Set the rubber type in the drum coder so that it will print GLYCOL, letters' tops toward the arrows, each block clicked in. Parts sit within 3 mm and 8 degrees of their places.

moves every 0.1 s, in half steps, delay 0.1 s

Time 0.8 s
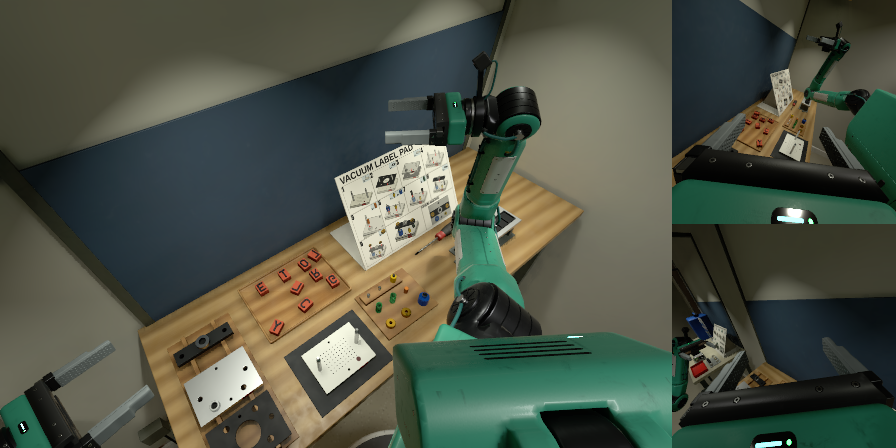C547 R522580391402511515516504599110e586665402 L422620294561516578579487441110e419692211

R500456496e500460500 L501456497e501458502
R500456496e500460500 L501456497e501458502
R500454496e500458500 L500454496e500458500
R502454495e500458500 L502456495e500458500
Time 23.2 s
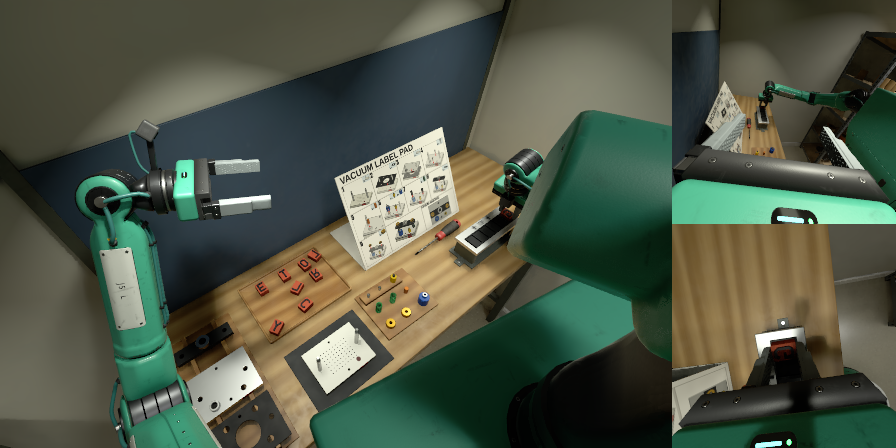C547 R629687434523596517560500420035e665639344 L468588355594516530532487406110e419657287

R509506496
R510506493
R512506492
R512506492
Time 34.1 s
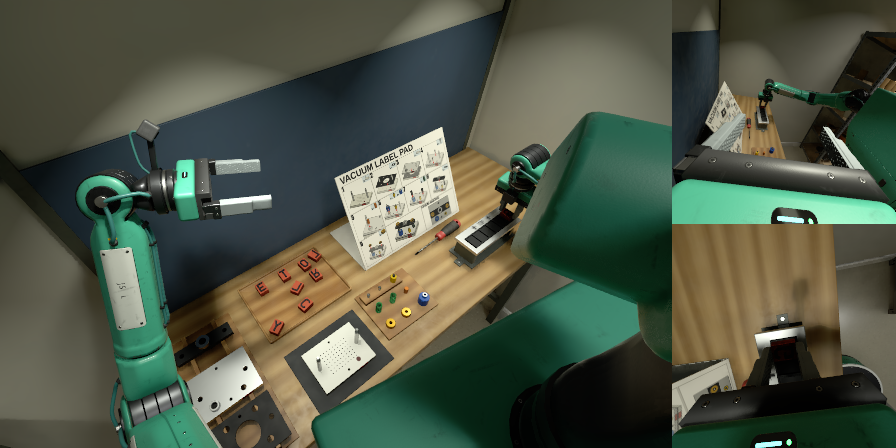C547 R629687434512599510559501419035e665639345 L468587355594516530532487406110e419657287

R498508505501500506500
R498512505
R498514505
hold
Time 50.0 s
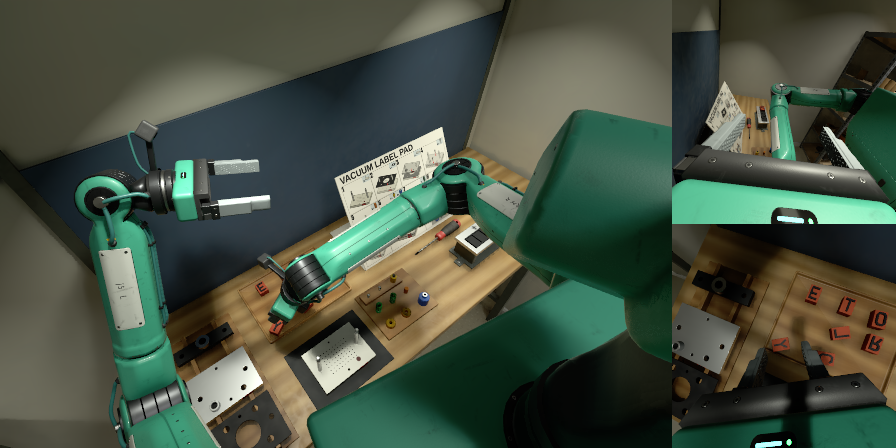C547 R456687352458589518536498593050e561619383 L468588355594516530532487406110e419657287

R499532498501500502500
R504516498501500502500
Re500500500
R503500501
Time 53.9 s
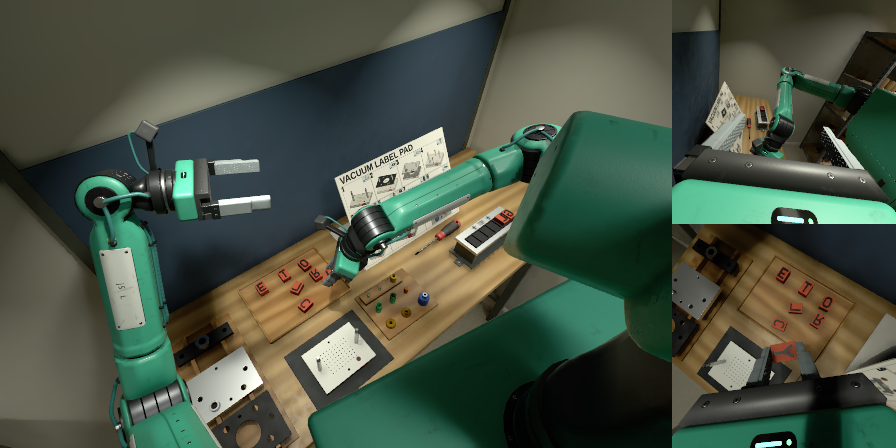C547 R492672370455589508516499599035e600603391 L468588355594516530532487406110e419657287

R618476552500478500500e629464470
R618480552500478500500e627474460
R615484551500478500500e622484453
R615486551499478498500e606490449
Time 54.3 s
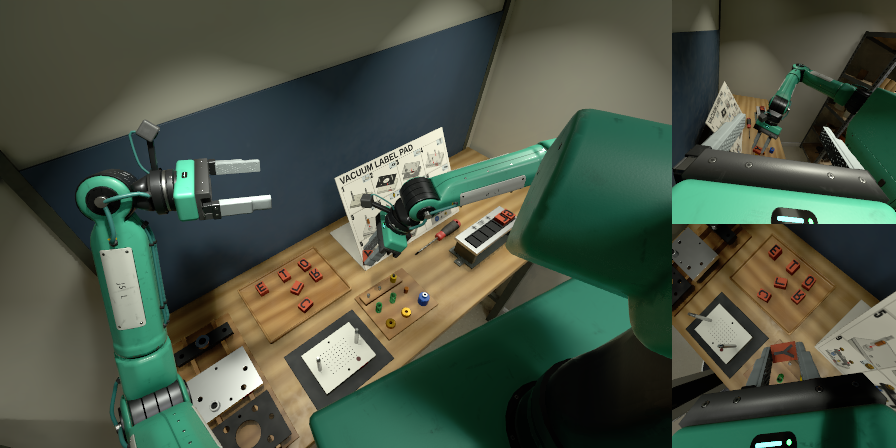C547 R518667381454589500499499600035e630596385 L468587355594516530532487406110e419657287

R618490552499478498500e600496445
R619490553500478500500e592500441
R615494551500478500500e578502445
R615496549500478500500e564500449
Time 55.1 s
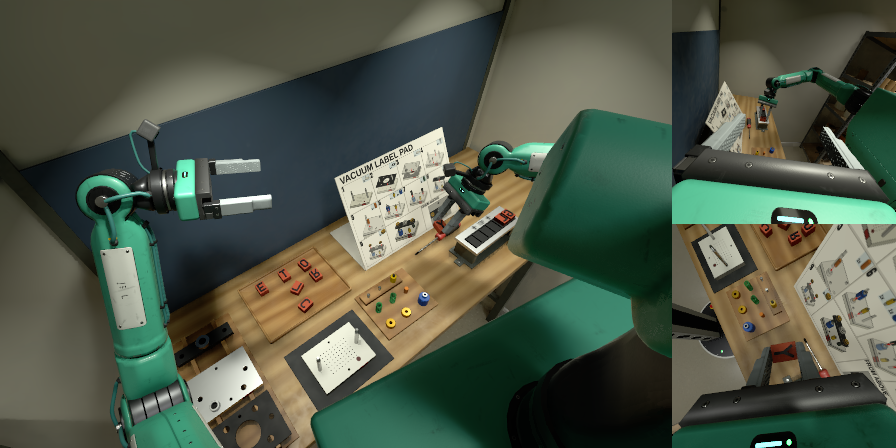C547 R568665403457589484466500594035e665595361 L468588355594516530532487406110e419657287

R613508550499478498500
R613510550501478497500
R615518551502478499500
R615524549500480500500e498500505
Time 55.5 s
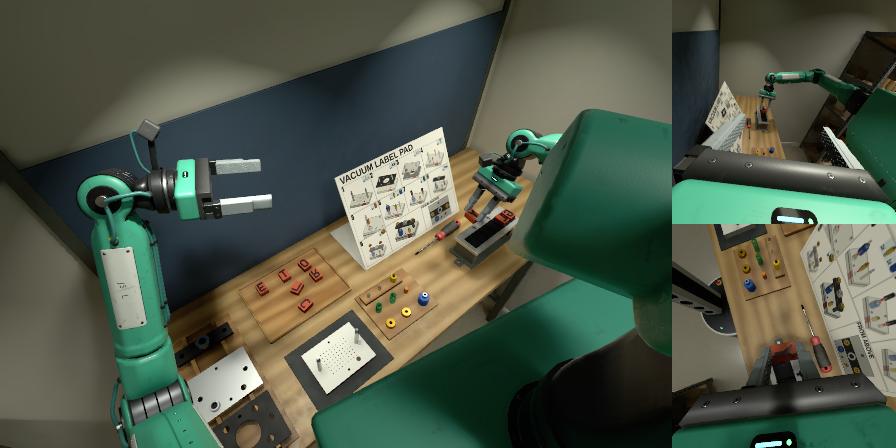C547 R593667414460589477452501588035e670596355 L468588355594516530532487406110e419657287

R604532545499482498500
R591536540501484497500
R560542525
R529540511
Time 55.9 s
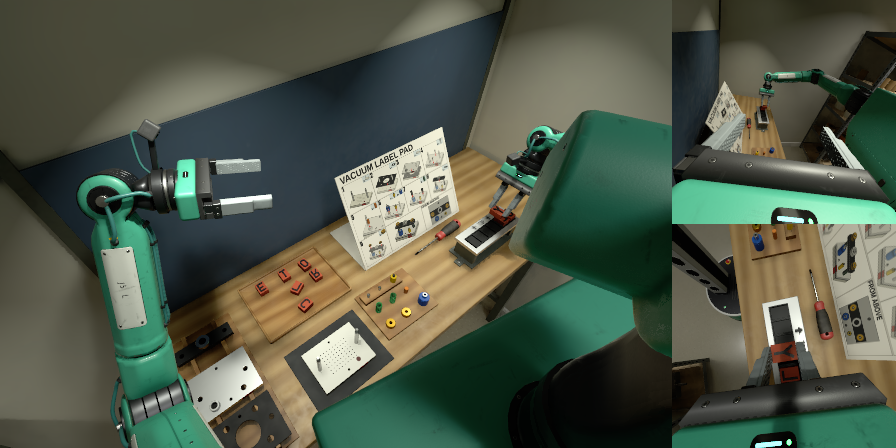C547 R614674423463588472441501581035e669597356 L468588355594516530532487406110e419657287

R509528500502498499500
R501514497
hold
hold
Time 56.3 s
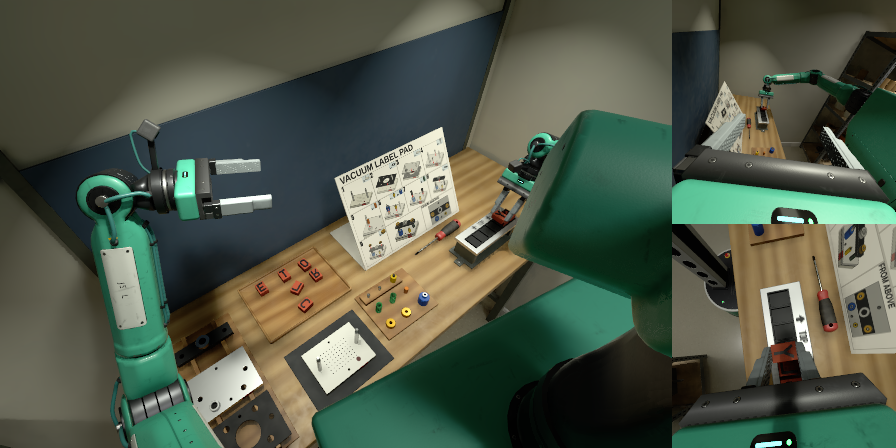C547 R616680424463589472441501580035e668599357 L468588355594516530532487406110e419657287

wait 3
R496496495
hold
R496496495
hold
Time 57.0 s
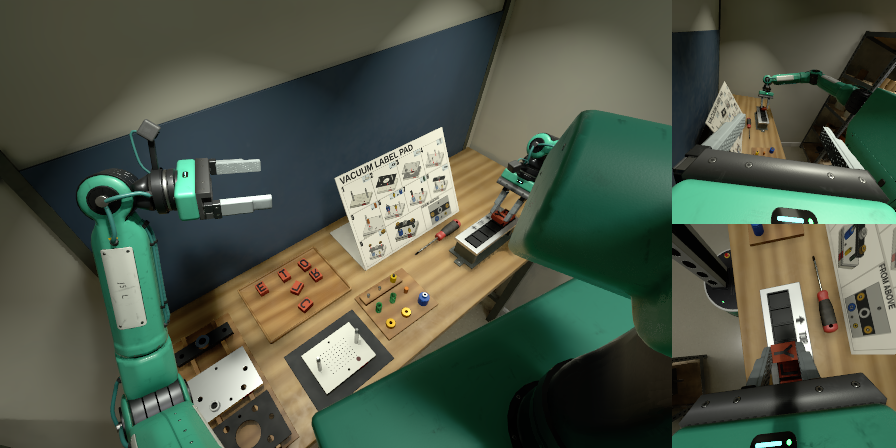C547 R616680424463589472441501580035e668599357 L468588355594516530532487406110e419657287

hold
R499498498
R497506497
R494514496
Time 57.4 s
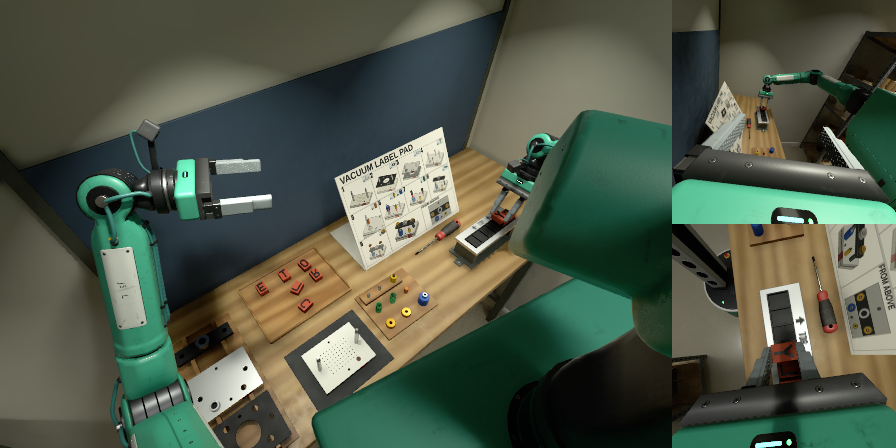C547 R616680424463589472441501580035e668599357 L468588355594516530532487406110e419657287

R496518495
R498520496
R501516497
R501512497
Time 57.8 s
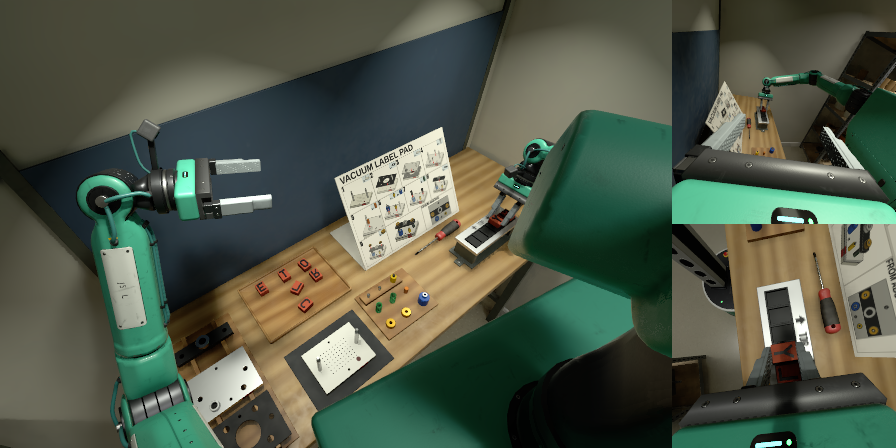C547 R615685424463589472441501580035e667600358 L468588355594516530532487406110e419657287

R498510496
R498510496
R498510496
R498512496
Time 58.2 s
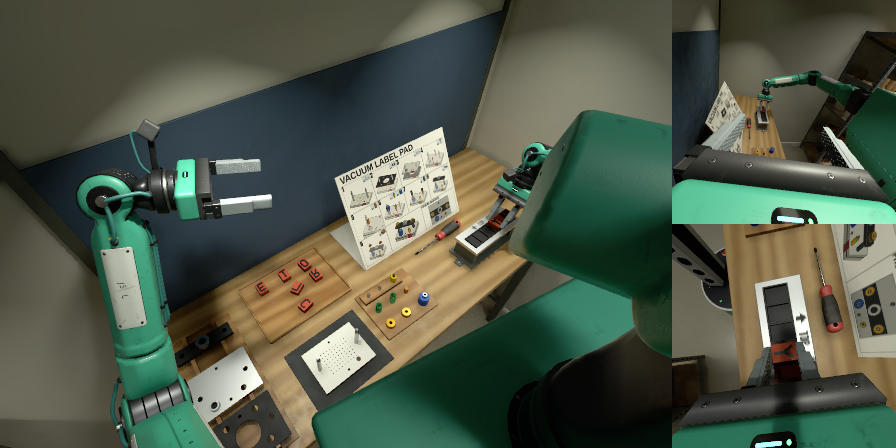C547 R615687424463589472441501581035e667601359 L468588355594516530532487406110e419657287

hold
hold
hold
R498506496500500500515
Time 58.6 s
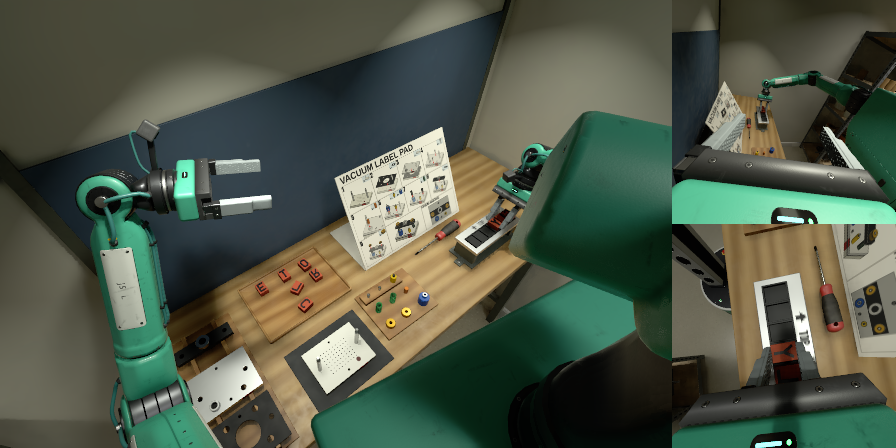C547 R615688424463589472441501581035e666601360 L468588355594516530532487406110e419657287

R498504496
R498498496
R500490496
hold
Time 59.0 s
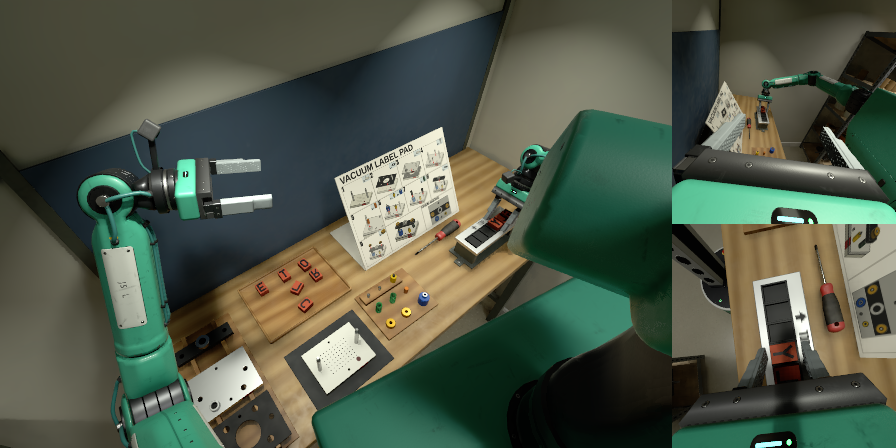C547 R615689424463589472441501580050e666602360 L468588355594516530532487406110e419657287

R498490496
R497478499
R492460497500502500500
R467442486500506500500
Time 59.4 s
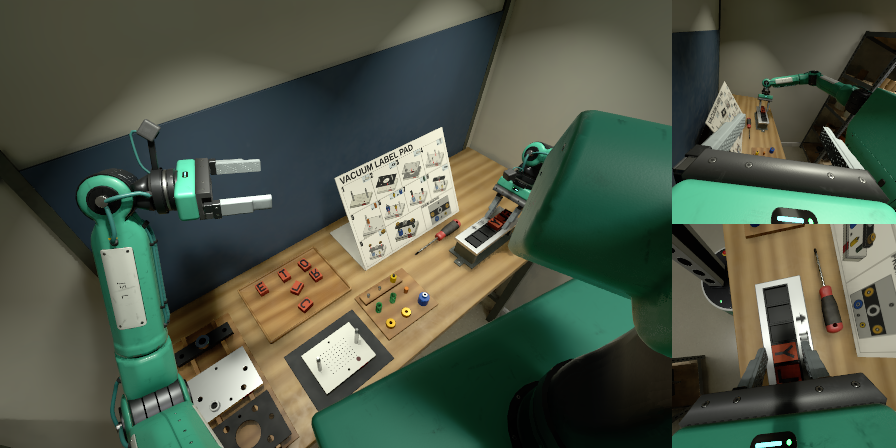C547 R615685424463589472441501581050e667601359 L468588355594516530532487406110e419657287

R438434471500512500500
R409442460500520500500e509482491
R391458455500528500500e501484502
R381472451500532500500
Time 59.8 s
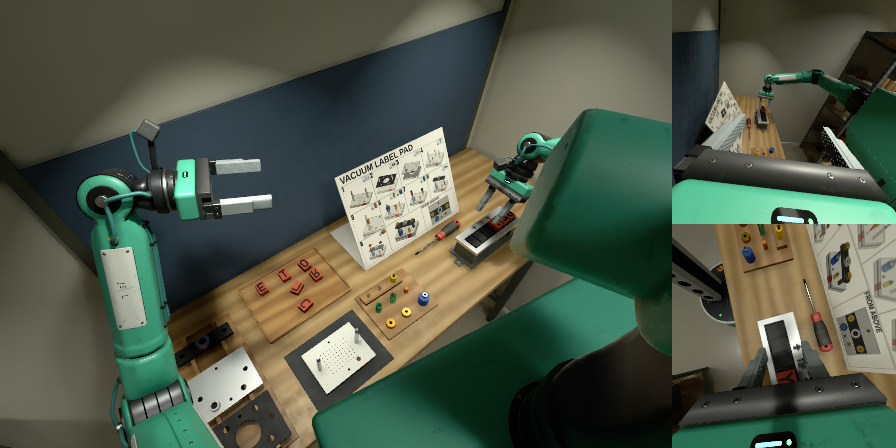C547 R600674418461589477450501587050e670598355 L468587355594516530532487406110e419657287

R378480450500534500500
R376486449500534500500
R377488448500534500500
R380492449500534500500
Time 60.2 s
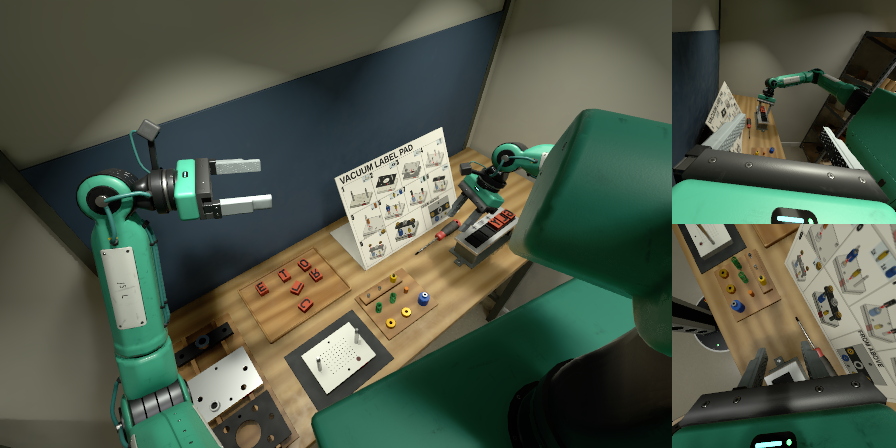C547 R575670408457589487473501596050e668596357 L468588355594516530532487406110e419657287

R381494451500534500500e455496547
R381498451500534500500e442494555
R378498450500534500500e427496562
R377502448500536500500e414502566
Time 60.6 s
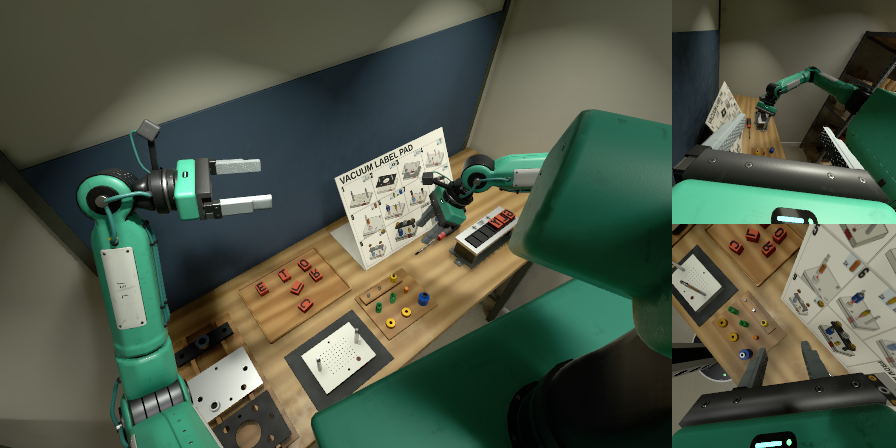C547 R549670398456590499498500600050e660596366 L468588355594516530532487406110e419657287

R380504449503536501500e405502566
R383508450503534501500
R384508452500534500500
R384512452500534500500
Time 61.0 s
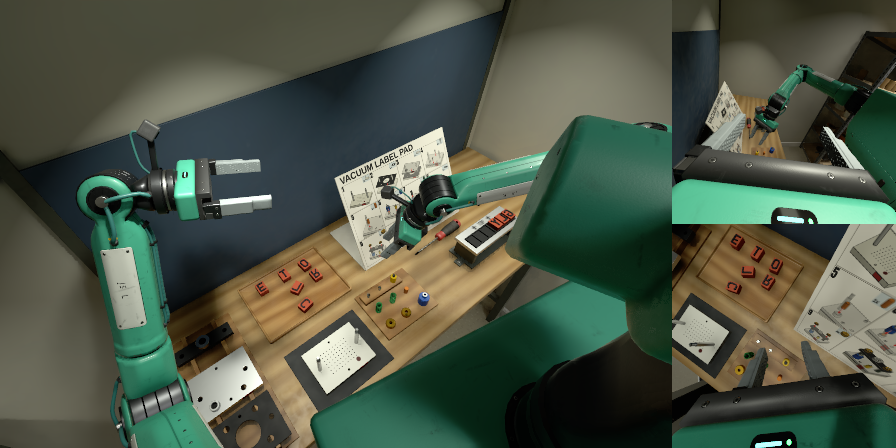C547 R524671389457590511523499597050e640596380 L468588355594516530532487406110e419657287

R384516452500534500500e362532545
R385520451500534500500e357536534
R388524452501532502500e358540521
R390532451501532502500e354548507
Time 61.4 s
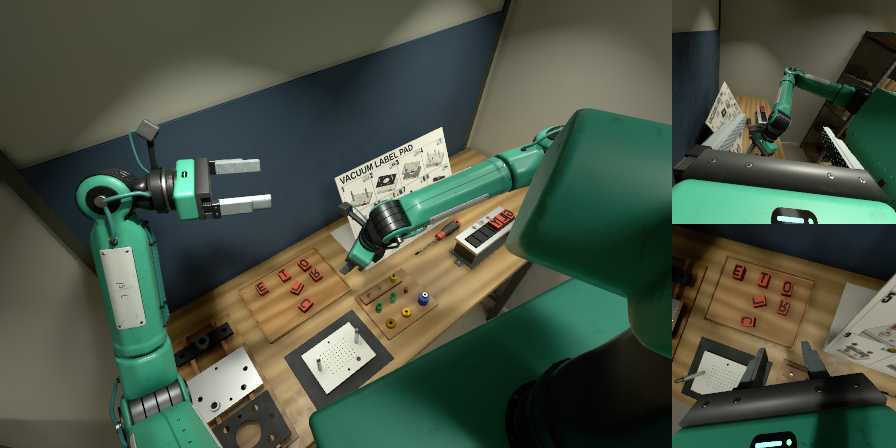C547 R499675379461590521546499589050e611603389 L468588355594516530532487406110e419657287

R391540455500530500500e357552495
R405552460500524500500e372554484
R421562466502520499500
R452560478
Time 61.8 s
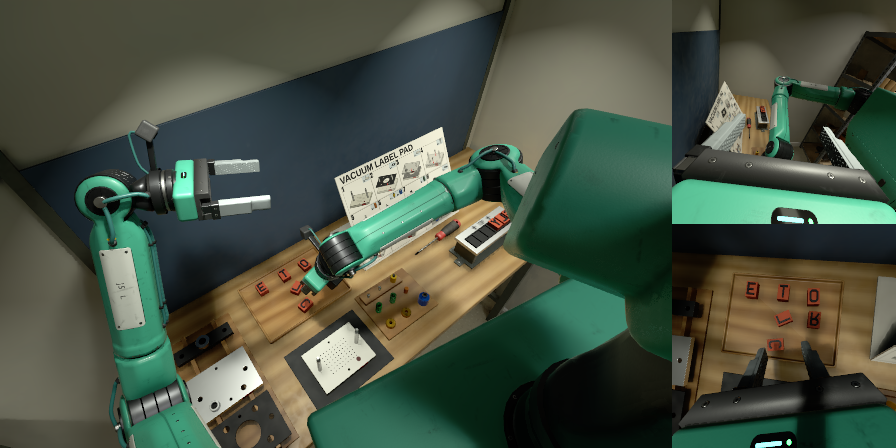C547 R477685370466589529563499578050e582613389 L468588355594516530532487406110e419657287

R480550489501504502500
R500532500
R506516499
R504504500
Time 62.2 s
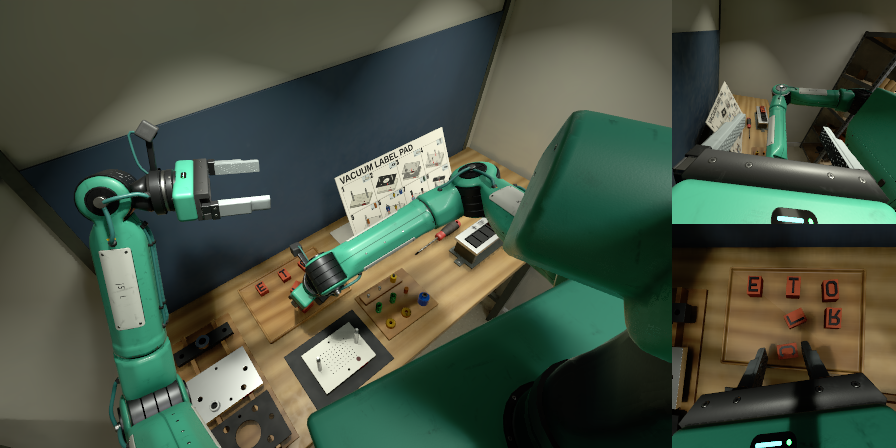C547 R472695368467589531566499575050e573622386 L468588355594516530532487406110e419657287

hold
hold
hold
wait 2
R504498500
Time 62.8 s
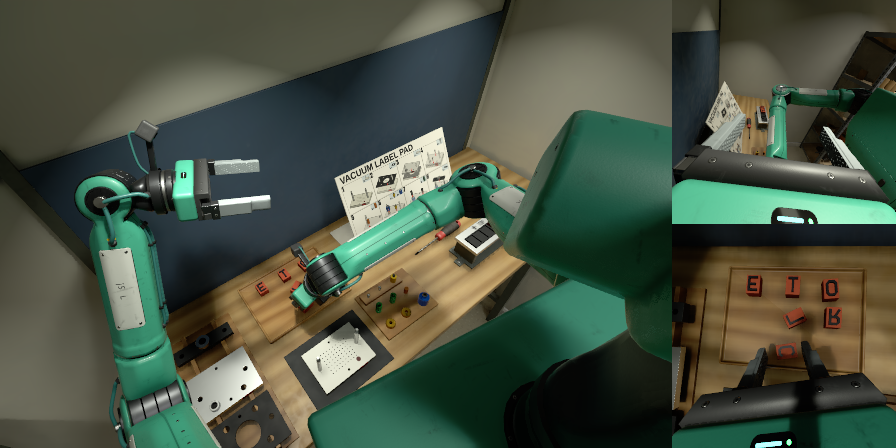C547 R472695368466589531565499576050e573622386 L468588355594516530532487406110e419657287

R505498502
hold
hold
hold
R502514499500502500500
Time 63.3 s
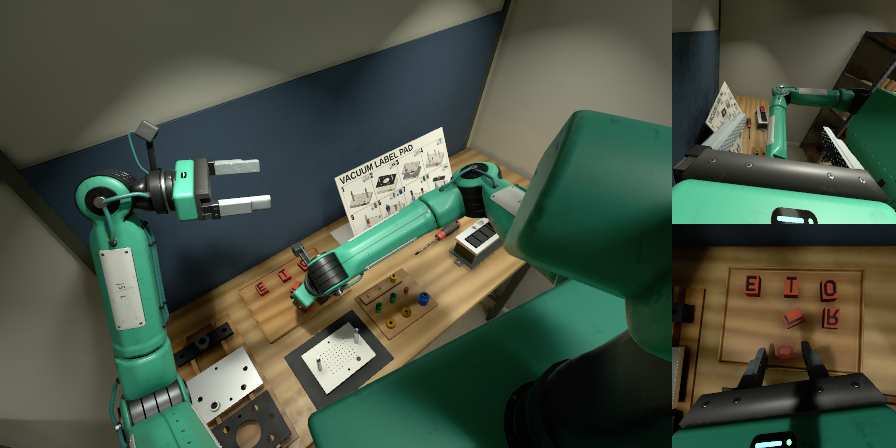C547 R472695369466589531565499576050e574622386 L468588355594516530532487406110e419657287

R500530500500504500500
R500538500500504500500
R500532500e492516493
R504524498e494508496
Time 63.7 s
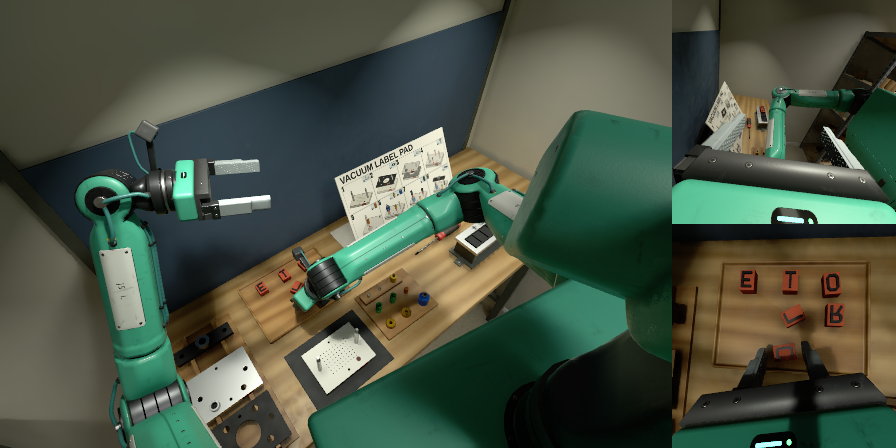C547 R472701369467589531567499574050e573626384 L468588355594516530532487406110e419657287

R504514498
R502506499
hold
hold
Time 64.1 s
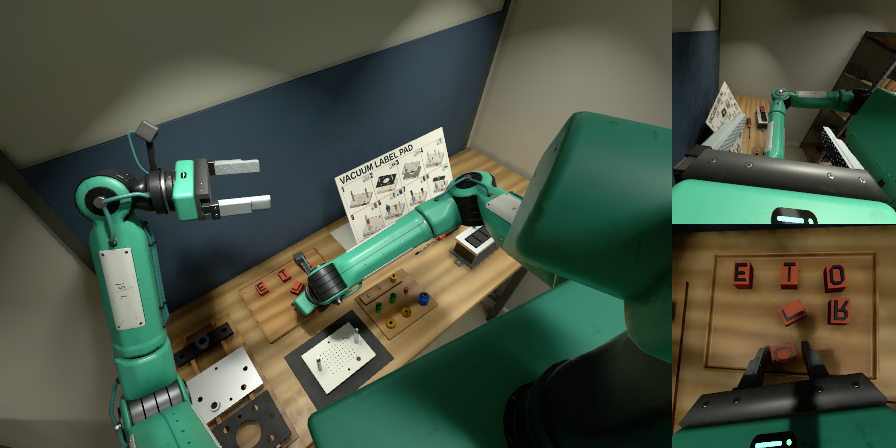C547 R472705369467589531567499574050e572627384 L468588355594516530532487406110e419657287

R503498497500500500470
hold
R502498499
hold
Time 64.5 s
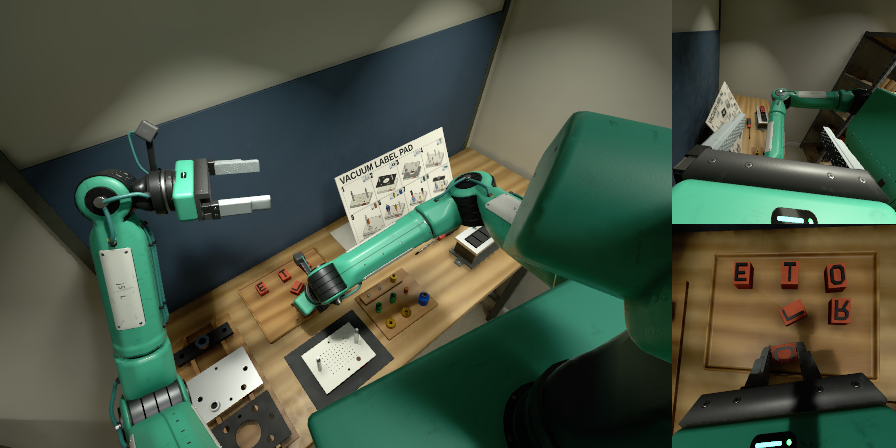C547 R472705369467589531567499574035e572627384 L468588355594516530532487406110e419657287

hold
hold
R502478499
R504454500
R518426505500504500500
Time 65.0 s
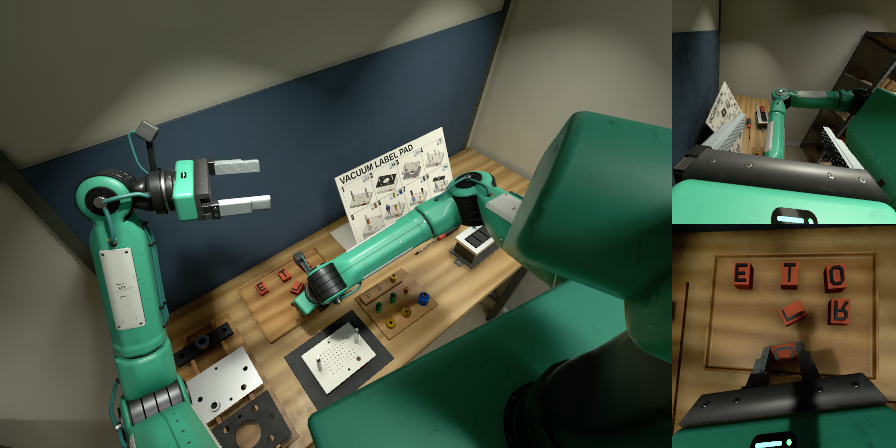C547 R472703369467589531567499574035e572626384 L468588355594516530532487406110e419657287

R536410512500508500500
R564408524500518500500e554446522
R587420533500528500500e571448520
R603434538500536500500
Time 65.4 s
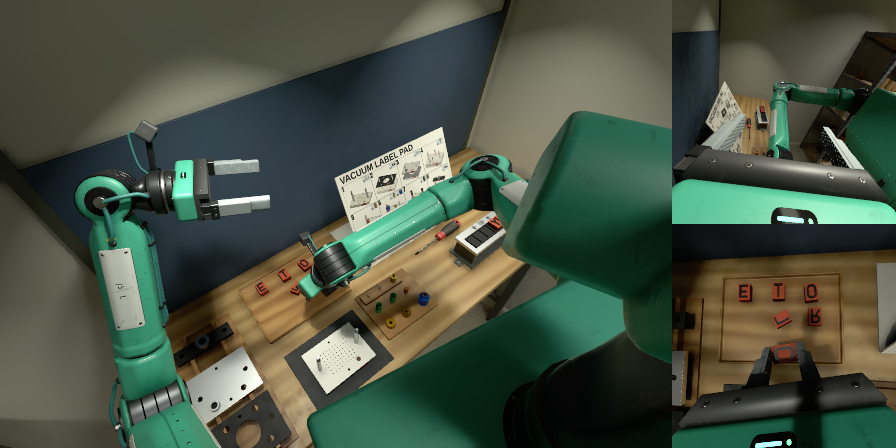C547 R479686372469589534572499569035e580617388 L468588355594516530532487406110e419657287

R611448540499540498500
R614456542499544498500
R617464543501546497500e591478498
R619470544502546499500e595480492
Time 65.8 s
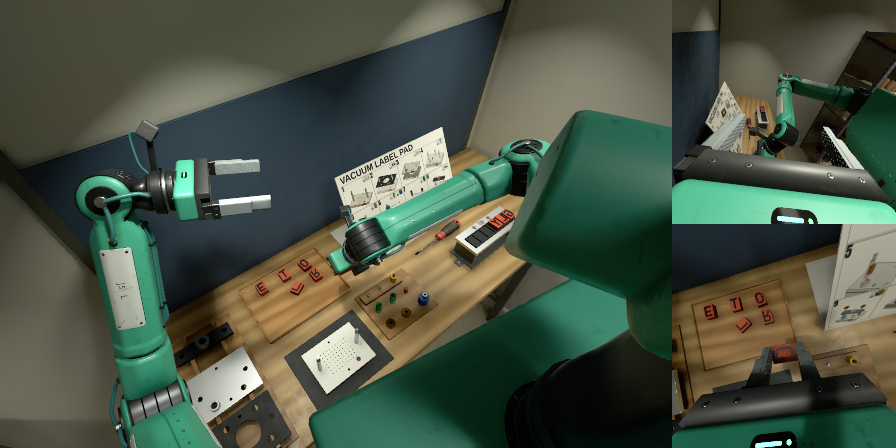C547 R502674380479589540588500547035e599611390 L468588355594516530532487406110e419657287

R619476544502546499500e593482486
R621480544499548498500e595484481
R624482545499550498500e594488475
R621486544499548498500e594488470
